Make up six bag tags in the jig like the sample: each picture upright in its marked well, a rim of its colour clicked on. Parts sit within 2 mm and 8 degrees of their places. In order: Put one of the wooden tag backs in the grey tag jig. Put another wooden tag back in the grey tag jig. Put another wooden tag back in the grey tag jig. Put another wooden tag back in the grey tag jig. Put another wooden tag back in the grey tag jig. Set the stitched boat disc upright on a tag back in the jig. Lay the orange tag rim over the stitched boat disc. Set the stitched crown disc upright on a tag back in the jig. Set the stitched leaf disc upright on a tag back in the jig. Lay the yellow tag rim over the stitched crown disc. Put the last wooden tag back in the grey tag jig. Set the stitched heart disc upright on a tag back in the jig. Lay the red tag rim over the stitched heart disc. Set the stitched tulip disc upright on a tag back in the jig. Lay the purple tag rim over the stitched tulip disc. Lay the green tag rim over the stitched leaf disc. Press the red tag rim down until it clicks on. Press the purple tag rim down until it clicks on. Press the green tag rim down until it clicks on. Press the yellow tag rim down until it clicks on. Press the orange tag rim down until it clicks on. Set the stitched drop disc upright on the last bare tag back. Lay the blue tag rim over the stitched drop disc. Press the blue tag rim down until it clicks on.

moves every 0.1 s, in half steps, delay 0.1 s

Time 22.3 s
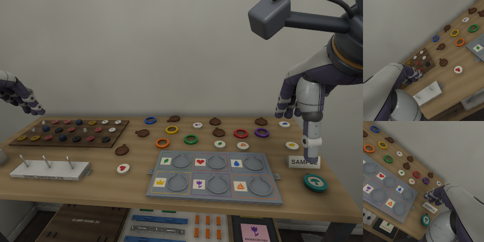C530 R543546315500600500511500599096t515488623i521606624m504606625r487607622l472604602e573547234 L417544330500600500489500401096t515512623i521394624m504394625r487393622l472396602e338524288

hold
B504500500
B514500500
B529500500
B542500500
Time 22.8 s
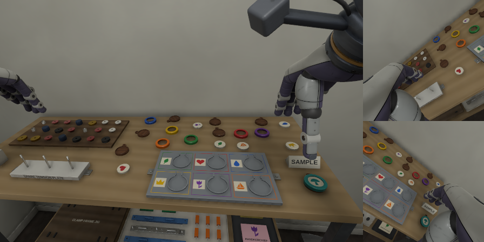C530 R543545320500600501511499599096t515488623i521606624m504606625r487607622l472604602e574547240 L418543334500600501489501401096t515512623i521394624m504394625r487393622l472396602e338524294

B552500501
B558500501
B561499500
B559499500
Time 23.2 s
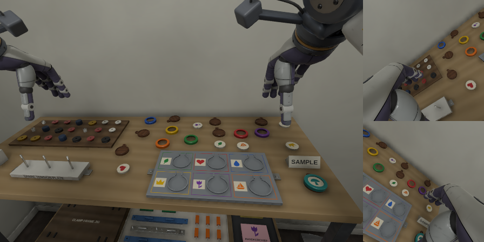C530 R546546346500600500511500599096t515488623i521606624m504606625r487607622l472604602e577547264 L421544360500600500489500401096t515512623i521394624m504394625r487393622l472396602e341524318

B553500500
B544500500
B532500500
B519500501
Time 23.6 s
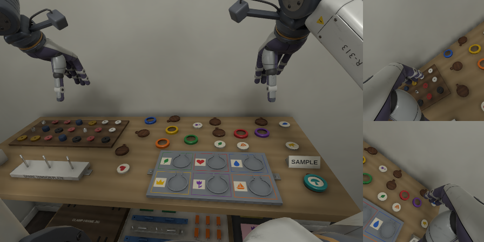C530 R548546366500600500511500599096t515488623i521606624m504606625r487607622l472604602e579547284 L423544380500600499489499401096t515512623i521394624m504394625r487393622l472396602e343524338

hold
hold
hold
hold
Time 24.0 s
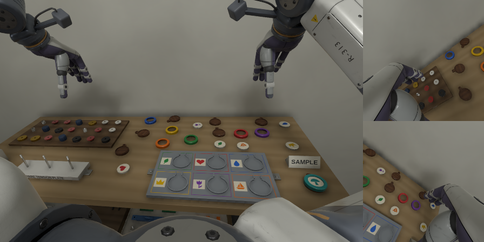C530 R548545366500600500511500599096t515488623i521606624m504606625r487607622l472604602e579547286 L423543380500600500489500401096t515512623i521394624m504394625r487393622l472396602e343524339

hold
hold
hold
hold
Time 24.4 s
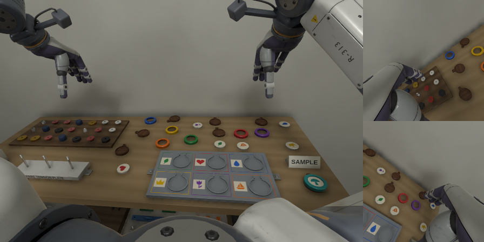C530 R548546367500600500511500599096t515488623i521606624m504606625r487607622l472604602e579547286 L423544381500600500489500401096t515512623i521394624m504394625r487393622l472396602e343524339

hold
hold
hold
R500506500e500506500 L500506500e500506500
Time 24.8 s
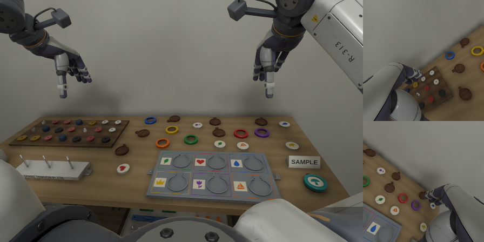C530 R548546367500600500511500599096t515488623i521606624m504606625r487607622l472604602e579547286 L423544381500600500489500401096t515512623i521394624m504394625r487393622l472396602e343524339

R500520500e500520500 L500520500e500520500
R500536500e500536500 L500536500e500536500
R500550500e501546498 L500550500e500546500
R500558500e502550493 L500558500e498552501
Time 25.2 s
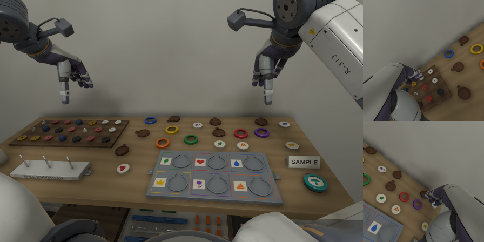C530 R548551367500600500511500599096t515488623i521606624m504606625r487607622l472604602e579551286 L423549381500600500489500401096t515512623i521394624m504394625r487393622l472396602e343528339

R500550500e501544496 L500550500e498546501
R500538500e500536500 L500536500e500538500
R500536500e500538500 L500536500e500538500
R500536500e500538500 L500538500e500538500
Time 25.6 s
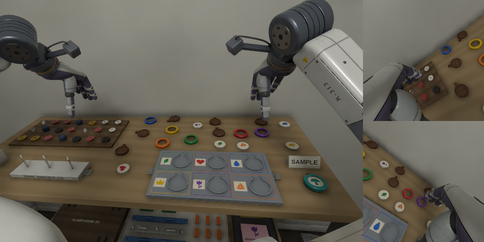C530 R548562367500600500511500599096t515488623i521606624m504606625r487607622l472604602e579563285 L423560381500600500490500401096t515512623i521394624m504394625r487393622l472396602e343540339

R500536500e500536500 L500536500e500536500
R500530500e499534504 L500530500e502532499
R500516500e498528507 L500516500e502524499
R500504500
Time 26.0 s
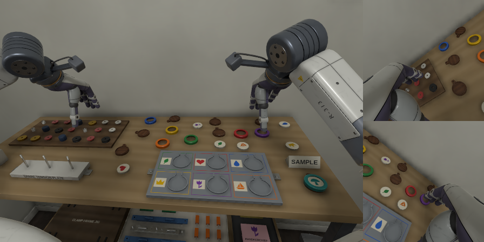C530 R548569367500600500511500599096t515488623i521606624m504606625r487607622l472604602e579570286 L423567381500600500489500401096t515512623i521394624m504394625r487393622l472396602e343547339

hold
hold
hold
L500502500
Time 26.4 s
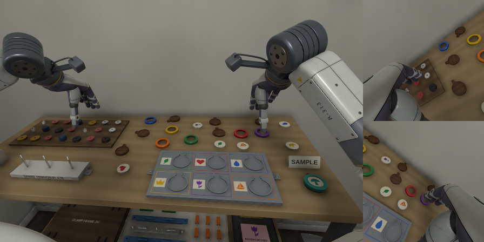C530 R548568367500600500511500599096t515488623i521606624m504606625r487607622l472604602e579570286 L423566381500600500489500401096t515512623i521394624m504394625r487393622l472396602e343546339

B500500493
B500500477
B500500460
B500500453
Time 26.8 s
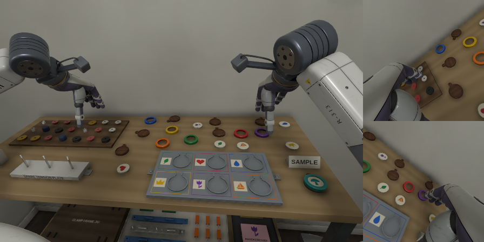C530 R555568360500600500517500599096t515488623i521606624m504606625r487607622l472604602e581570277 L431566382500600500483500401096t515512623i521394624m504394625r487393622l472396602e349547345

B500500457
B500500472
hold
hold
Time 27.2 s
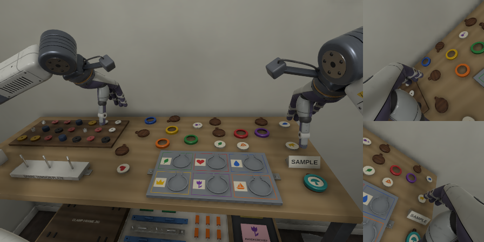C530 R566569349500600501526500597096t515488623i521606624m504606625r487607622l472604602e584570265 L444566382500600500474500403096t515512623i521394624m504394625r487393622l472396602e359547353

hold
hold
hold
hold
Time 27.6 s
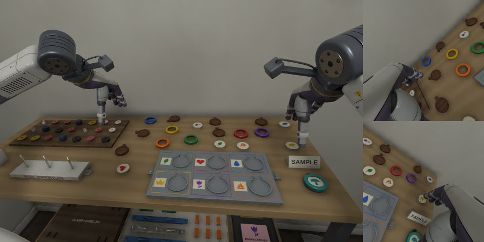C530 R565569350500600500525500597096t515488623i521606624m504606625r487607622l472604602e584570265 L443566382500600500475500403096t515512623i521394624m504394625r487393622l472396602e358547353

hold
hold
Li499500500m500505500r500501500
Li497500500m500529496r500518501l500505503
Li496500500m501553477r501548490l503533506
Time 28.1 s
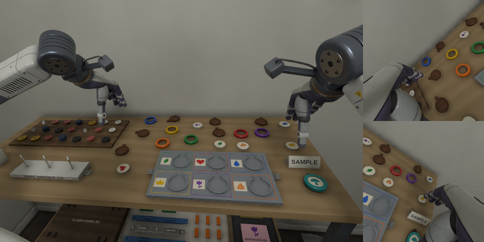C530 R565568350500600500525500597096t515488623i521606624m504606625r487607622l472604602e584570265 L443566382500600500475500403096t515512623i521394624m504397625r488394622l472396602e358547353

Li495500500m502553460r502563461l507560489
Lm502531455r502544449l507557460
Lm501511471r501518458l502530455
Lm500501489l501505469
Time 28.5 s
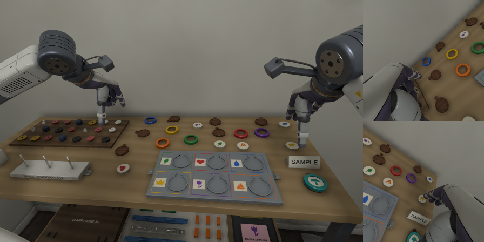C530 R565568350500600500525500597096t515488623i521606624m504606625r487607622l472604602e584570265 L443566382500600500475500403072t515512623i515395624m506455581r489460579l478461580e358547353

Lm500501497r501500494l500500491
Lr501500498l501500498
Lr500500498l501500498
hold
Lr500500499
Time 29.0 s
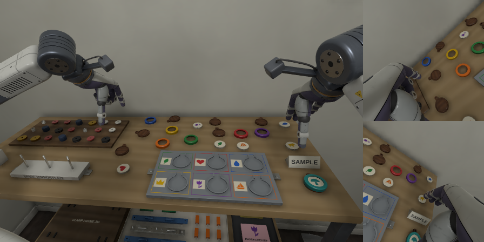C530 R565568350500600500525500597096t515488623i521606624m504606625r487607622l472604602e584570265 L443566382500600500475500403072t515512623i515395624m506457575r490460566l479461560e358547353

Rm500499500
Ri498500500m500485500r500492501l500499501
Ri496500500m500453485r500462496l502480507
Ri495500500m501445465r502437471l505448498
Rm502458453r502447450l507438471
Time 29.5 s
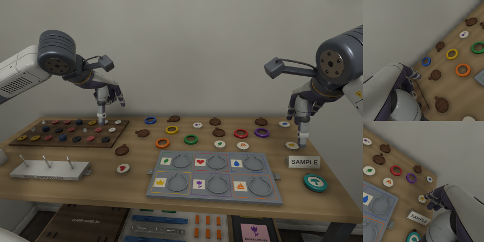C530 R565568350500600500525500597081t515488623i517606624m504561611r487566616l474580609e584570265 L443566382500600500475500403072t515512623i515395624m506457575r490460566l479461560e358547353

Ri498500500m502482464r502474451l505459452
Rr501495473
Rl500500485
Rl501500498
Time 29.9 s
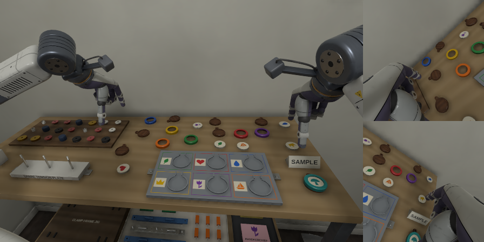C530 R565568350500600500525500597072t515488623i516605624m506543575r490540568l479539563e584570265 L443566382500600500475500403072t515512623i515395624m506457575r490460566l479461560e358547353

Rr500500498l501500498
Rl500501497
Rl500500498
Rl500500499
R498500501501500502500
R494502507502500505500
R488504512503500512500
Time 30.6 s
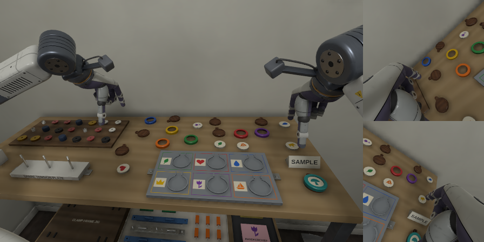C530 R565569350498600501525499597072t515488623i516605624m506543575r490540566l479539560e584570265 L443566382500600500475500403072t515512623i515395624m506457575r490460566l479461560e358547353

R478506520504502518500e499502507
R471506528504502524500e499500507
R464504533506504533500e498500510
R458504538507506541500e497508508
